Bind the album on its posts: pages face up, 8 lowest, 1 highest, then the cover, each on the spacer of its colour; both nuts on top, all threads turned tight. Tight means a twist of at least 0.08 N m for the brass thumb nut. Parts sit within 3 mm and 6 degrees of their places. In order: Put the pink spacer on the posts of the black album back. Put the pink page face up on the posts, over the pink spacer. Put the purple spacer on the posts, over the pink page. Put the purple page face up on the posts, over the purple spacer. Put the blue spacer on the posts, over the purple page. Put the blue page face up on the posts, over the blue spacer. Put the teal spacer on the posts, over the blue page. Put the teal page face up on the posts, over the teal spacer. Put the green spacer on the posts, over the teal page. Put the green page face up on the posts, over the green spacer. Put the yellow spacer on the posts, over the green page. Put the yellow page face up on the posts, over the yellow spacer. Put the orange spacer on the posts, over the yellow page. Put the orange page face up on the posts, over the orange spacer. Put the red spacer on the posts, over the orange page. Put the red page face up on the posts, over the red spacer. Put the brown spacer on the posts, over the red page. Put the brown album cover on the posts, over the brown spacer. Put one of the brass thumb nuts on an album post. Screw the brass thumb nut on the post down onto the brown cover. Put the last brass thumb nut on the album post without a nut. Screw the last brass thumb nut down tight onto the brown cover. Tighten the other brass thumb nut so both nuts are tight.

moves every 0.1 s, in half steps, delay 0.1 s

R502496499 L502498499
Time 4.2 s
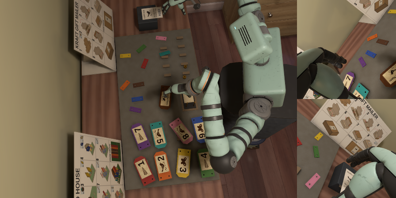C569 R523754457500600500400500509081t513490603i518589604m503590605e596725509 L523751348500600500600500491080t513510603i518411604m503410605e561734277

Rm500499500
Ri498500500m500484499
Ri496500500m500463488
Ri496500500m501453468
Ri497500500m502465463
hold
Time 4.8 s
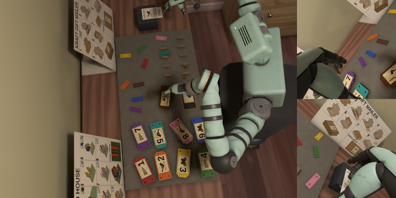C569 R523754457500600500400500509065t513490603i514589604m504545584e596725509 L523751348500600500600500491080t513510603i518411604m503410605e561734277

hold
Rm500498494
Rm500500495
R504490499 L504488501e502490501
R506474500501500502500e494492502 L508472500501500502500e515470500
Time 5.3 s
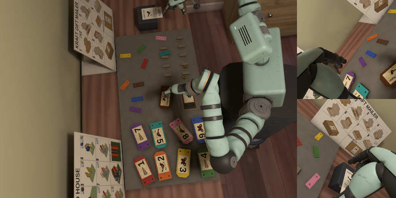C569 R523754457500600500400500509061t513489603i513589604m505536563e596725509 L523751348500600500600500491080t513510603i518411604m503410605e561734277

R510456499e494482502 L510456499e523450499
R510446499e494470500 L508446500e521444502
R506446500e495462497 L506446498e518444503
R500452500e499460496 L502452499e516446504
R498460499e499462496 L498460501e511454503
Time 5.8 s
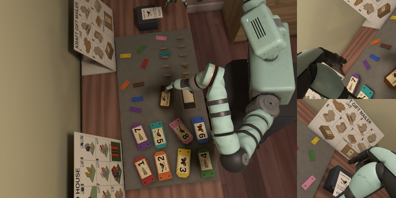C569 R524741457499600500400499509061t513489603i513589604m505537562e596719509 L524738348499600500600501491080t513510603i518411604m503410605e566721277

R498466499e499464496 L498466501e511458503
R498466501e501466498 L498466501e511458501
R500466500e499468496 L500466500e509460501
R500474500e498472499 L500472500e509462501
R498490501e494486500 L498488499500500500500e504474501
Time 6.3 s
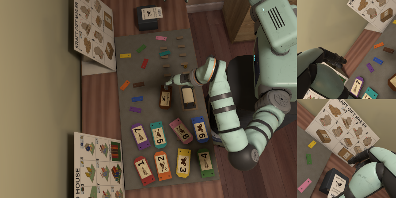C569 R523732457500600500400500509061t513489603i513589604m505537562e597708507 L523729348500600500600500491080t513510603i518411604m503410605e570708278

R498500501500500500500 L498500499
hold
hold
R502492499500500500500 L502492501500500500500
hold
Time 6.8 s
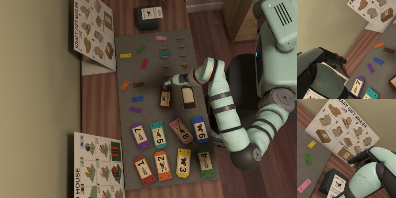C569 R522732457500600500400500509061t513489603i513589604m505537562e596706508 L522729348500600500600500491080t513510603i518411604m503410605e571705277

B503503507
L504496499 B509511522
B516520539
B520526551
B521527553
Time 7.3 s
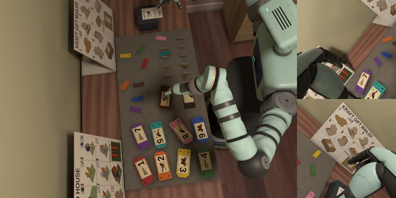C569 R512732442500600499400500501061t513489603i513589604m505537562e584706500 L522729334500600500600500499080t513510603i518411604m503410605e574705269

B518523546
B513516531
B505507513
hold
L507492515
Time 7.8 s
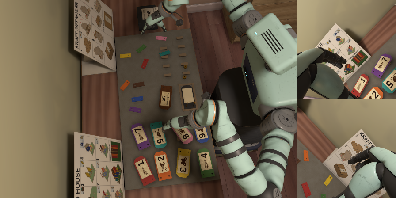C569 R499732415500600501401500489061t513489603i513589604m505537562e561706481 L521729309500600501599500511080t513510603i518411604m503410605e582704251

hold
hold
hold
hold
hold
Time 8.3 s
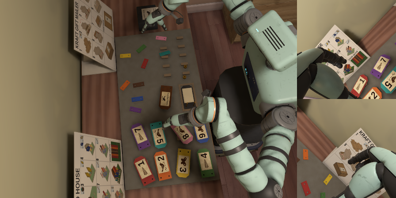C569 R498732416500600500401500489061t513489603i513589604m505537562e560706481 L520729310500600500599500511080t513510603i518411604m503410605e582705251

hold
hold
hold
L498498501502500501500
L493496504504500505500
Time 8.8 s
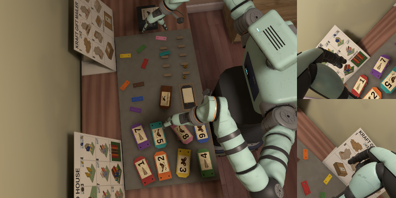C569 R499732417500600500401500489061t513489603i513589604m505537562e561706481 L521729310500600500599500511080t513510603i518411604m503410605e582705251

L485494511507502508500e494502502
L476492518512502511500e494502502
L469488522515504516500e495500504
L460486527519506521500e494504502
L451480532521508527500e492504502
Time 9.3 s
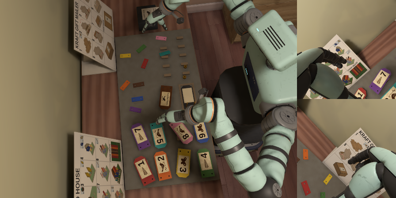C569 R499732417500600500401500489061t513489603i513589604m505537562e561706481 L513727315490599511599509509080t513510603i518411604m503410605e581705251

L448474535521512533500e490506503
L447466539522518537500e490506503
L449460545521524542500e490506503
L453454550519530547500e487508504
L462452554515536550500e487508504
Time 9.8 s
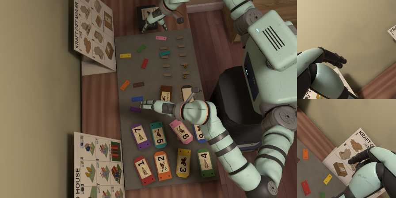C569 R499732417500600500401500489061t513489603i513589604m505537562e561706481 L498719327463587533591541497080t513510603i518411604m503410605e579705252

L475452554512542553500e489508504
L491460559504550555500e487510504
L509472562496556556500e481512508
L526488565488562556500e480512508
L545514564479568555500e476516510
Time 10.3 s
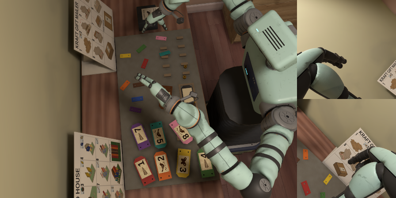C569 R499732417500600500401500489061t513489603i513589604m505537562e561706481 L493709344447562558552578465080t513510603i518411604m503410605e576707254

L559542557468572552500e472522511
L567574542460574548500
L568598525454572539500
L569612506451570530500e472516517
L567622486446568521500e471522515
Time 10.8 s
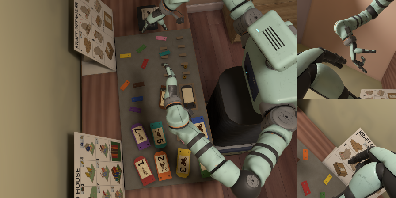C569 R499732417500600500401500489061t513489603i513589604m505537562e561706481 L510727356463564567481565427080t513510603i518411604m503410605e570711256

L560626465444564515500e474516516
L551618449444558509500e476514516
L543608436444550502500e475516514
Re495504497 L535594431447542497500e479516515
L528578429448536495500e480512517
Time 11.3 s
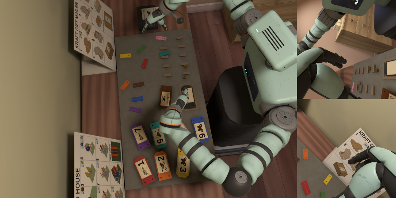C569 R499732417500600500401500489061t513489603i513589604m505537562e560707481 L525761343487590541435523428080t513510603i518411604m503410605e565716259

L523562432454530493500e483512514
L519548438460524493500e483512514
L513536448467518494500e488508510
L510526457471512494500e488508510
L508516470480508496500e492508507
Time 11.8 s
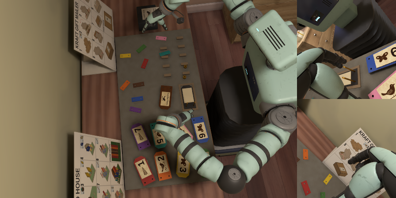C569 R499732417500600500401500489061t513489603i513589604m505537562e561706481 L530776325498600508420503440080t513510603i518411604m503410605e562719261

L505506484489506497500
L504500493
hold
hold
hold
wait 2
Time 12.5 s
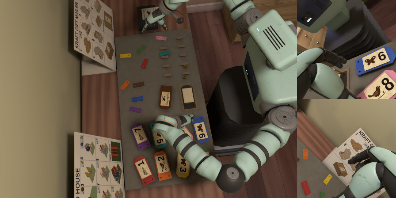C569 R499732417500600500401500489061t513489603i513589604m505537562e561706481 L530778321500600500418501443080t513510603i518411604m503410605e561719262

L504494501
hold
L504496499
hold
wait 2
R503498497
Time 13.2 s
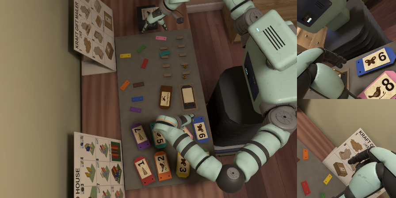C569 R499732417500600500401500489061t513489603i513589604m505537562e561706481 L530777321500600500418500443080t513510603i518411604m503410605e561719262

R506502492495500497500
R512506484488498493500
R515510474480498489500
R520514464472500484500e496510501
R528514456464500478500e497512503
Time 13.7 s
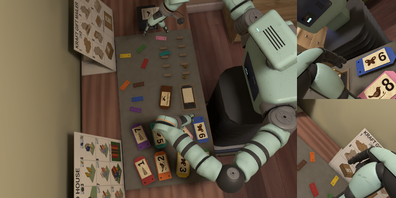C569 R501734413505600492401504488061t513489603i513589604m505537562e560708482 L530777321500600500418500443080t513510603i518411604m503410605e561719262

R534510448456502474500e497516505
R538504440448506468500e498516507
R543498436442508461500e496522507
R546484433435512453500e496524507
R545472434430518444500e497530509
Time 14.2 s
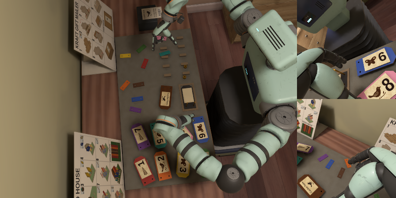C569 R510736397529582450404525486061t513489603i513589604m505537562e560711483 L530777321500600500418500443080t513510603i518411604m503410605e561719262

R536456441426522435500e499528509
R525442451423528425500e501528510
R510430464420534416500e504530513
R492424481419538406500e504532511
R469428501420540397500e504534511
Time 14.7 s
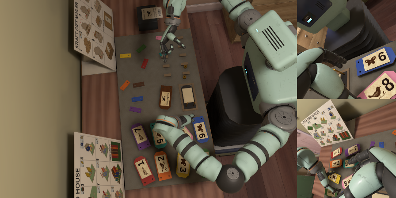C569 R518721380540504408431567473061t513489603i513589604m505537562e561718486 L530777321500600500418501443080t513510603i518411604m503410605e561719261

R446442521422542390500e503534510
R426462539425544385500e507530510
R415490556426544381500e508530512
R412524567428546376500
R416558574432546374500
